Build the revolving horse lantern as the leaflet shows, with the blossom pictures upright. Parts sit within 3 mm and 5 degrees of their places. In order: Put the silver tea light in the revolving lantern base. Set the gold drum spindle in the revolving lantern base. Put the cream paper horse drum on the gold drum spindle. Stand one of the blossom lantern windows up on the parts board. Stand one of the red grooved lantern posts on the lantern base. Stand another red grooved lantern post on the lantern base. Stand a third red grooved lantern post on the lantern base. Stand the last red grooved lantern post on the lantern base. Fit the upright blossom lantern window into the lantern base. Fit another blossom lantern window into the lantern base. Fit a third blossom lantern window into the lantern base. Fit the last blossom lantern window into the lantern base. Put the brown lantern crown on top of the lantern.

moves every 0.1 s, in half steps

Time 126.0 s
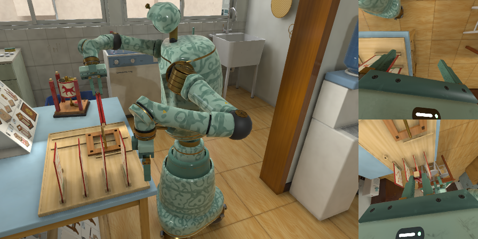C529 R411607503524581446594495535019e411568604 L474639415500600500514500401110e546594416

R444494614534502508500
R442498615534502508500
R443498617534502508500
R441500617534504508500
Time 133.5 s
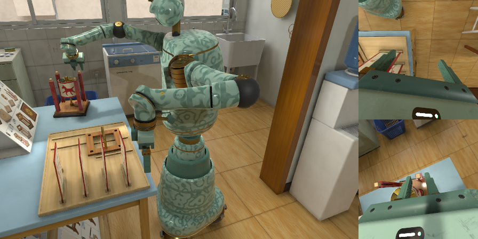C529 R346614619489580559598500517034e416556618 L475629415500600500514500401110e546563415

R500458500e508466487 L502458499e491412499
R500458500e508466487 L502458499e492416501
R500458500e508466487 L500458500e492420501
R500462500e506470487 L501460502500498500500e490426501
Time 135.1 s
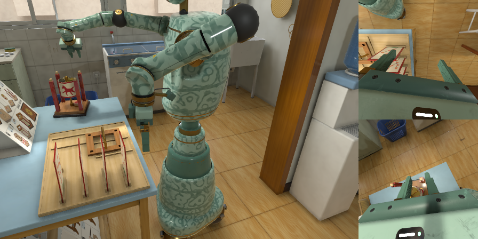C529 R345596618489580559598500518034e419541610 L475610415500600500514500401110e538520416

B500496524
B499495536
B499494547
B500492557
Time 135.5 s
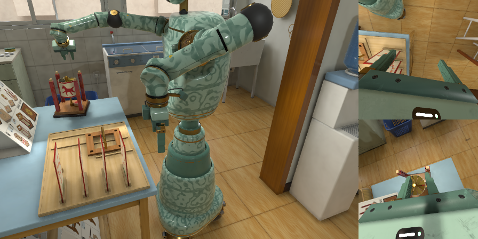C529 R339596603483580558596500527034e413541602 L487610414500600500524500403110e551520421

B500491566
B500490572
B499490577
B499489580
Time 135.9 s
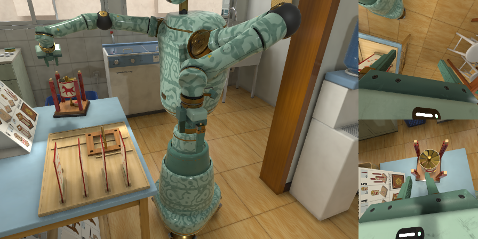C529 R330596569472580553589500546034e403541583 L514610414500600500543500410110e574520434

B500489581
B500489579
B500490576
B499490571
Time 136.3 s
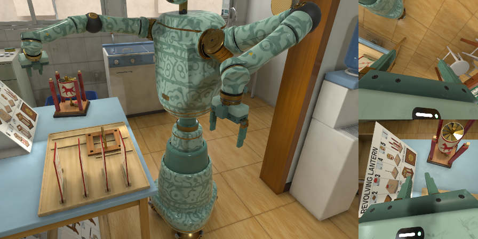C529 R328596530461580545576500565034e396541561 L543610422500600500563500422110e597520455

B499491564
B500492555
B500494545
B500496533
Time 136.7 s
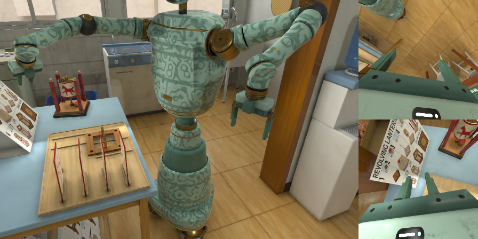C529 R333596503454580538564500577034e395541544 L563610431500600500575500434110e611520473

B500497521
B500499509
hold
hold
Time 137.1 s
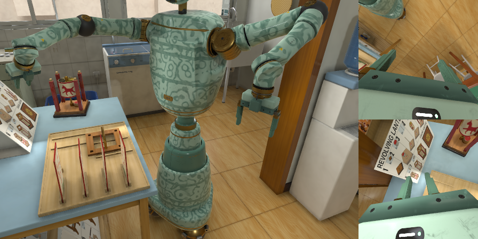C529 R335596497452580536561500579034e395541540 L567610434500600500577500436110e613520477

hold
hold
R530502488495504497492
R562504476490506495500
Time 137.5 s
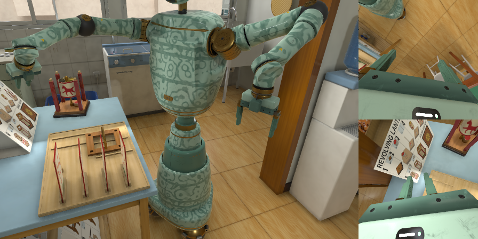C529 R336597496453581536562501579026e395540540 L567610433500600500577500436110e613520477

R589506463485510492500
R602508459482512491500
R611510454482512491500
R613510453484514488500
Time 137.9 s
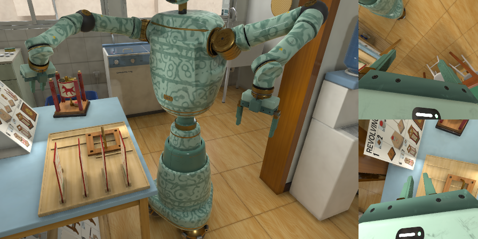C529 R357598488460587529568506573026e395536541 L567610433500600500577500436110e613520477

R613514453484514488500
R613516453483514486500
R611518454483514486500
R611520454484514488500
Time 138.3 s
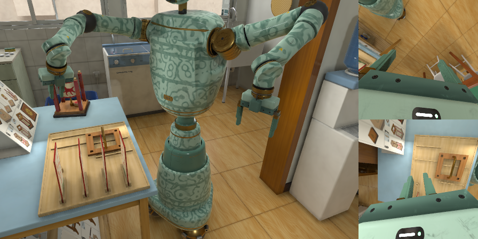C529 R380601478470593522575508565026e397536538 L567610433500600500577500436110e613520477

R611524454484516488500
R613528453485516486500
R609528455485514486500
R608532455486514488500
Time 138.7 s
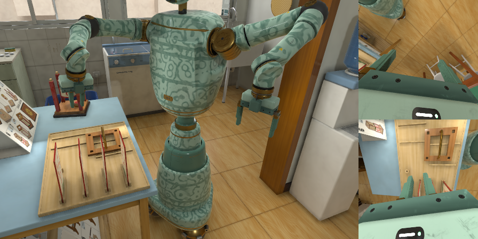C529 R404607469481597515583508556026e402541532 L567610433500600500577500436110e613520477

R608534455486514488500
R608534455485514486500
R607536453485514486500
R604536457488514487500
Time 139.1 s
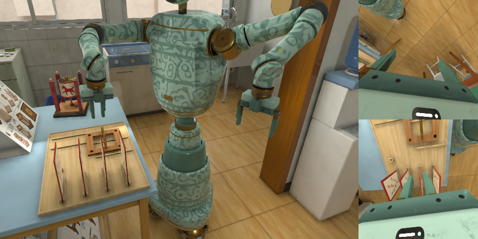C529 R426614459491599507589505546026e409549525 L567610433500600500577500436110e613520477

R591534463490512488500
R574528468491510490500
R555522476491508492500
R541516483494506494500
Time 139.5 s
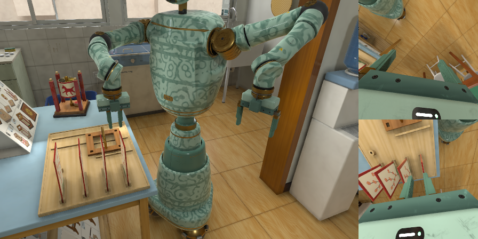C529 R443620453498600502592501538026e416556519 L567610433500600500577500436110e613520477

R522512491
R508508498
R500504500
R498502501
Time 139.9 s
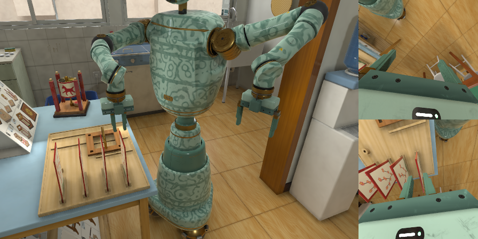C529 R446622452500600500593500537026e418558518 L567610433500600500577500436110e613520477

R498502501
hold
hold
hold
R501506504498500501500
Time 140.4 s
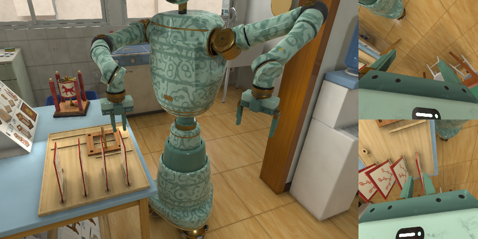C529 R445622452500600500593500537026e418558518 L567610433500600500577500436110e613520477

R504516507
R504524505
R501528504
R501534502
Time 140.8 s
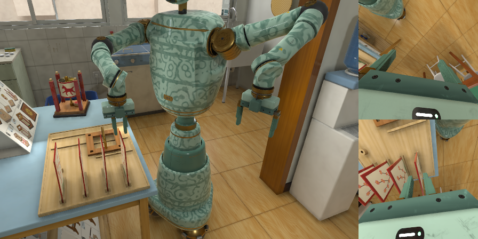C529 R446627452500600500593501537026e418561519 L567610433500600500577500436110e613520477

R500536500
R500534500
R500526500
R501514502
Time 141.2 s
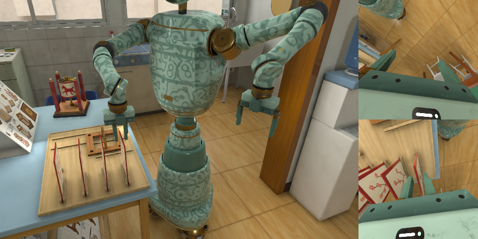C529 R446634452500600500593500537026e419565519 L567610433500600500577500436110e613520477

hold
hold
hold
R500498500498500501474
hold
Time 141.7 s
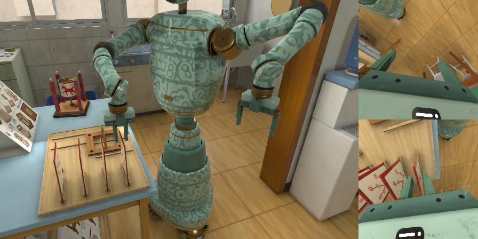C529 R446634452499600499593501537014e419565519 L567610433500600500577500436110e613520477

hold
hold
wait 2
R500486500
R501470502
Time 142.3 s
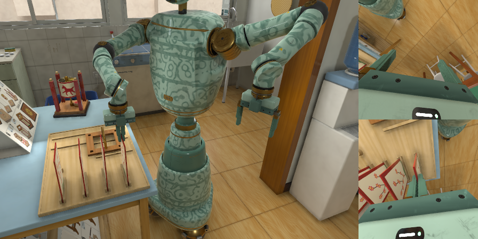C529 R446634452499600499593501537003e418565519 L567610433500600500577500436110e613520477

R497456503
R493448511500496500500
R474444529502482499500
R452442555502468499500
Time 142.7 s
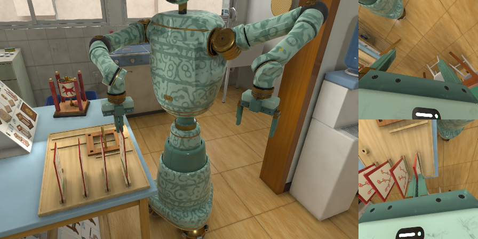C529 R444623455499600499591501542003e413558521 L567610433500600500577500436110e613520477

R434444576502458499500
R425446587502452499500
R422448590502448499500
R422448590503446501500
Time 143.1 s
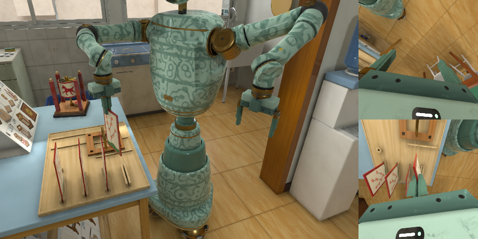C529 R428612471500600498572502570003e396549537 L567610433500600500577500436110e613520477

R424450589504448501500
R422450592504448501500
R420450593502446499500
R420452593502446499500
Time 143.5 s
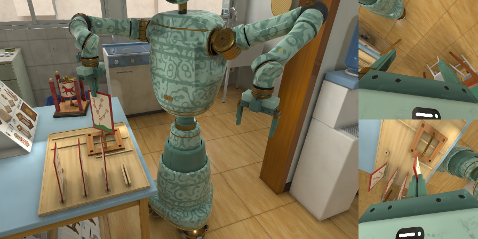C529 R412601489500600498540502592003e385540558 L567610433500600500577500436110e613520477

R422452590503448501500
R422452590503448501500
R420454591503446501500
R420456591502446499500
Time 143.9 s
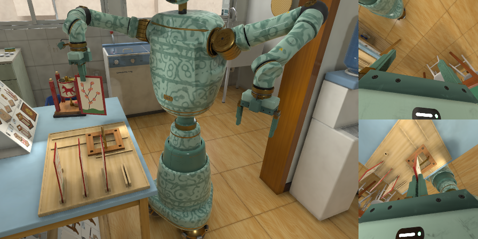C529 R395592508500600499503501600003e381535581 L567610433500600500577500436110e613520477

R420456593502446499500
R420458593503446501500
R418460591503446501500
R418460591503446501500
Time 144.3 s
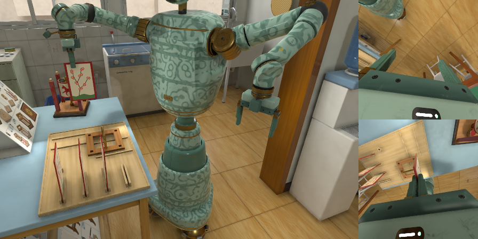C529 R378583527500600499465501594003e382533600 L567610433500600500577500436110e613520477

R418462593501444502500
R416462594501444502500
R416464594502446499500
R416466592503446501500
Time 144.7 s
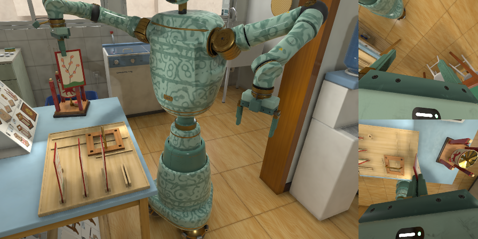C529 R361574546500600498431502573003e386534614 L567610433500600500577500436110e613520477

R414472592503444501500
R415478596503442501500
R413488597503442501500
R413496597503444501500e503510510
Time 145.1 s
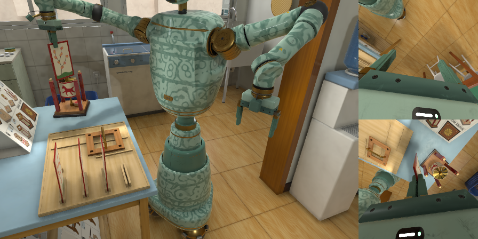C529 R343570565500600499408501539003e388535619 L567610433500600500577500436110e613520477

R412504599503444501500e498512501
R415510596501444502500e496502493
R423510587501448502500
R434506576503456503500
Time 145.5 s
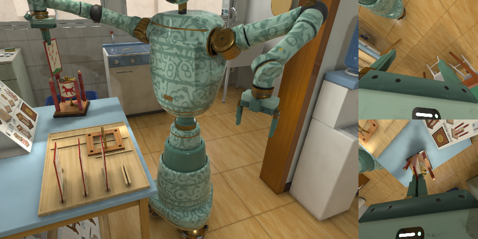C529 R325571584501600498400501501003e387536618 L567610433500600500577500436110e613520477

R450504560503468503500
R463504543503476501500
R480510523
R492516509
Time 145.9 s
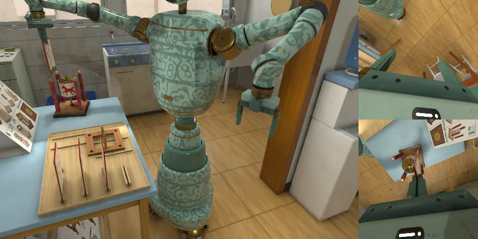C529 R317572593501600499401500483003e385534613 L567610433500600500577500436110e613520477

R499514503
R501508502
R500504500
R500502500
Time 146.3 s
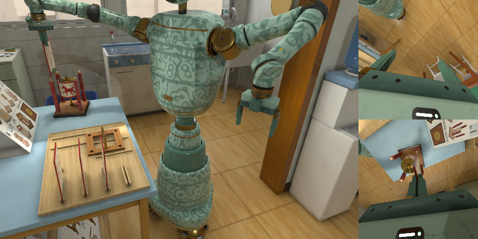C529 R317575593500600500401500483003e385535614 L567610433500600500577500436110e613520477

hold
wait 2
R501500502
R497500503
R494502506
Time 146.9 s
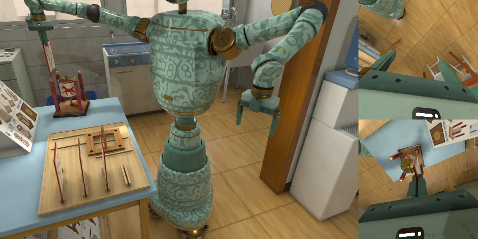C529 R317575593500600500401500483003e385535613 L567610433500600500577500436110e613520477

R494502506
R495506506
R499508503
R500510500
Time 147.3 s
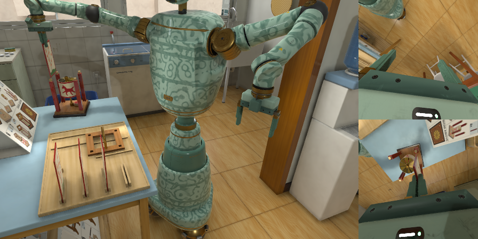C529 R316577594500600500401500483003e385535612 L567610433500600500577500436110e613520477

R500510500
R500510500
R501510502
R501510502
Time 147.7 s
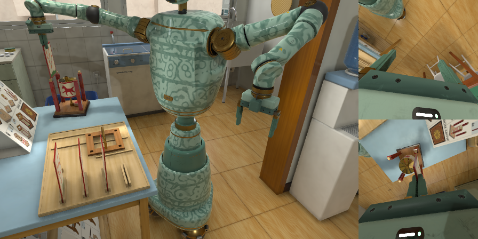C529 R316579594500600500401500483003e385537613 L567610433500600500577500436110e613520477

R500510500
R500510500
R502510499
R502510499
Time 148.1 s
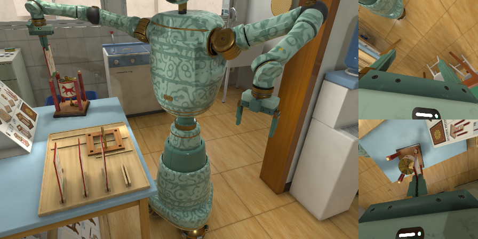C529 R316581594500600500401500483003e385538614 L567610433500600500577500436110e613520477

R501510502
R501510502
R500510500
R500508500
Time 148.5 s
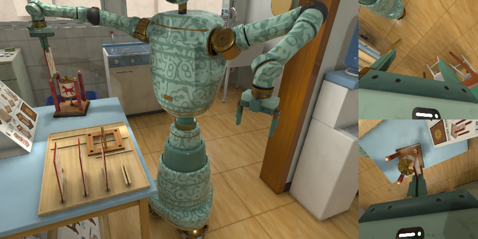C529 R316584594500600500401500483003e385539614 L567610433500600500577500436110e613520477

hold
hold
hold
R502524499
R502550499
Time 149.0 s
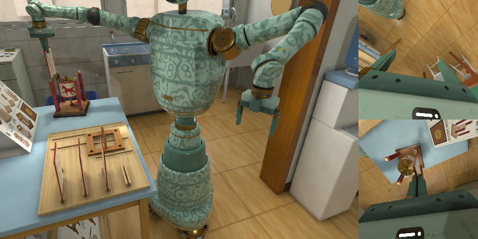C529 R316586594500600500401500483003e385540615 L567610433500600500577500436110e613520477

R500572500
R500580500501498502500
R500584500
R501584502
